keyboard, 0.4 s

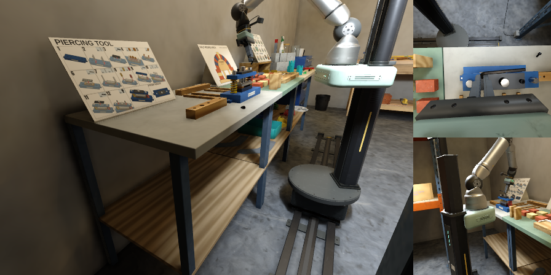R 217 25 1066, 26 94 -23, -49 -7 -87, 6. Base. Camera 1020, -1 38 93, 100 3 0

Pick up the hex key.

> a25 f10 w7 k8 e2 l20 x1
